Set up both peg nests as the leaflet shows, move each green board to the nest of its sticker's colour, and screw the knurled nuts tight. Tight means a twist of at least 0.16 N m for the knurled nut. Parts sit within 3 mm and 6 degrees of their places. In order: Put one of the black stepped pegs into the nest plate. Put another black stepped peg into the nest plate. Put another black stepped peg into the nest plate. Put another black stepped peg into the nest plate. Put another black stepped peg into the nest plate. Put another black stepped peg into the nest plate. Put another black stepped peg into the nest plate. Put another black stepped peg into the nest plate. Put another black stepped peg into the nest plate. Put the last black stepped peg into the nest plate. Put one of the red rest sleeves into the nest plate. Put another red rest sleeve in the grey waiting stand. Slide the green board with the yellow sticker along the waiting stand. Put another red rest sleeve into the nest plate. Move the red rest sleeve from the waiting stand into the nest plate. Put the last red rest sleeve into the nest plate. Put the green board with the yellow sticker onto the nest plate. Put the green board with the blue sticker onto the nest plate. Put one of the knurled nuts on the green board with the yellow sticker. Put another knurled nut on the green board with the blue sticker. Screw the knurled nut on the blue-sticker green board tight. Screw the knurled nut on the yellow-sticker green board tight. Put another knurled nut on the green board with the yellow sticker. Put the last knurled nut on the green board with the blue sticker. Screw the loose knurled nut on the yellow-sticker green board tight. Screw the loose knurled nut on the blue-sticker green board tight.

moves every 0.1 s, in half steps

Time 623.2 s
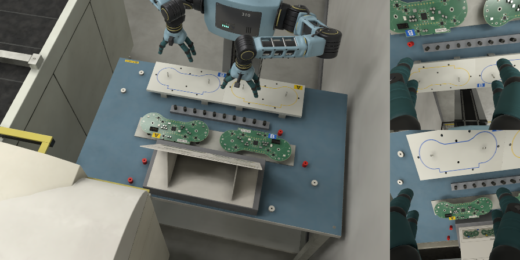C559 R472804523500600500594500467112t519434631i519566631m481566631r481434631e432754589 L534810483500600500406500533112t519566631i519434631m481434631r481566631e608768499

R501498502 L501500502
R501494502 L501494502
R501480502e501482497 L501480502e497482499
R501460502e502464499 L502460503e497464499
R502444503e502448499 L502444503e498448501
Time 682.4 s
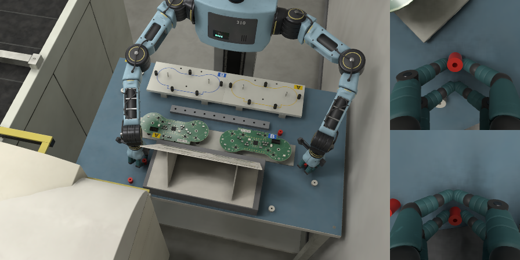C559 R430877440499600501539500592000t518493627i519503625m481515630r481485630e434801514 L606877428500600500580500560013t519514630i519485630m481495627r481505627e635787491

Rt500510495i500485491m500471484r500529484 Lt500482492i500528485m500518490r500482490
Rt500503499i500495497m500480491r500520491 Lt500485494i500524488m500514493r500486493
Rt500496502i500504502m500489496r500511496 Lt500491497i500515494m500506498r500495498
R501484504t500490504i500512505m500498500r500502500 L499488503t500494498i500512496m500502499r500498499
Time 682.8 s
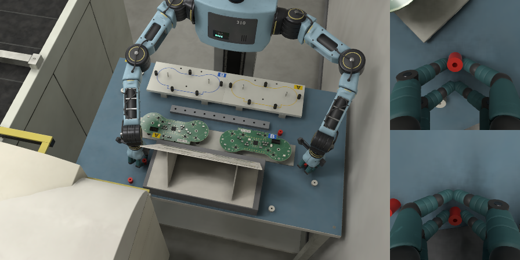C559 R430877440498600501539500592000t518490628i519505626m481515630r481485630e434801514 L606877428500600500580500560014t519515630i519485630m481494628r481506628e635787491

R501462504t500491503i500511504 L499474503m500502499r500498499e502488499
R501430504t500498500i500504501m500492497r500508497 L499454503i500511496m500502499r500498499e507482503
R501404504t500510495i500487493m500480490r500520490 L498436504t500494498
R500394507t500519491i500474485m500469482r500531482 L499420503
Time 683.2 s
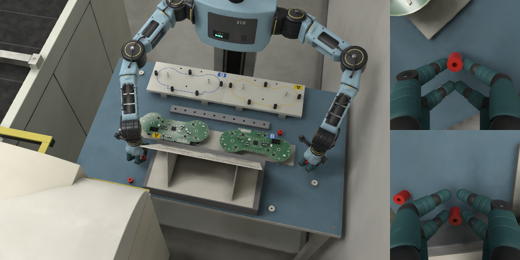C559 R430867440498600500539500592000t518490627i519506626m481515630r481485630e431796515 L606870429500600500580500560015t519515630i519484631m481493628r481507628e636785493

R503400515500504500500t500517492i500476485m500468481r500532481e474450511 L498410504t500493498i501512495m500503499r500497499
R508422536502508499500t500509496i500486492m500471484r500529484 L496412505500504500500t500492497i501515494m500505498r500495498
R512446560502516499500t500502499i500495498m500480491r500520491 L492424513500510500500t500490497i501517494m500507497r500493497e510476515
R516470591502524499500t500496502i500505502m500489496r500511496 L484442526502524499500t500489496i501518493m500509496r500491496
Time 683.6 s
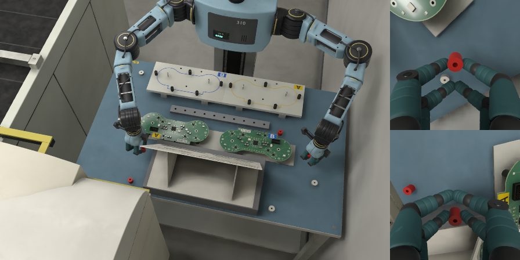C559 R431855445498600500544501590000t518492627i519504625m481515630r481485630e424789520 L605858429500600499582501558014t519515631i519485631m481494628r481506628e639782496

R523486618502532499500t500490504i500513505m500498500r500502500 L474458537502536499500t500487495i501520491m500510495r500490495
R528494636502538499500e427486599 L465474551502548499500i501520490m500511494r500489494
R537498645502542499500t500502499i500497499m500485494r500515494 L459486560500558500500t500488495i501519491m500510495r500490495
R551500642503544498500t500515492i500479488m500472485r500528485 L455496565500564500500t500490496i501515493m500506497r500494497
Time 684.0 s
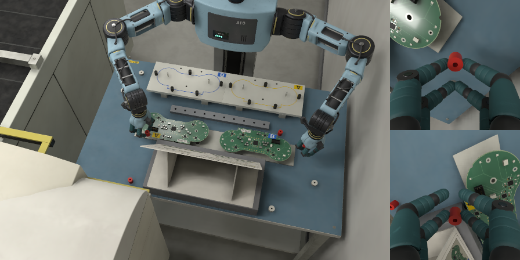C559 R436854465497600500561502579007t518487629i519510628m481515631r481485631e413787535 L600854437500600499594500535014t519515631i519485631m481494627r481506628e641780499

R567500636503546498500t500520490i500473483m500467480r500533480 L455500565500566500500t500494498i501509496m500501500r500499500
R587500620503544498500t500513493i500481488 L455500565501566502500t500493498i501511496m500502499r500498499
R606500604503544498500t500505498i500492496m500476487r500524487 L455498565503566501500t500492497i501514494m500505498r500495498
R621500584503542498500t500499501i500500501m500485493r500516493 L454498568503566501500t500490496i501517493m500507496r500493496
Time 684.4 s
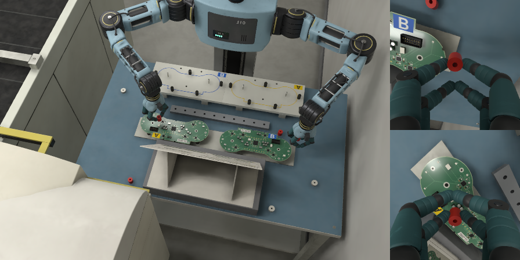C559 R449854483498600500578501563000t518492626i519503624m481514630r481486630e408787545 L593854447500600500600500500014t519515631i519485631m481494628r481507628e643781502

R634500568503540498500t500492503i500510504m500494498r500506498e514498464 L454500568500568500500t500489496i501518492m500509496r500491496
R641500553503536498500t500490504i500513505m500498500r500502500 L454500568500568500500t500491497i501516494m500506497r500493497
R645502546501536497500t500496501i500506502m500492497r500507497 L453500566500568500500t500489496i501519492m500509496r500491496
R646500543501534497500t500510496i500488494m500478490r500521490 L453500566503566501500t500493498i501513496m500503499r500497499
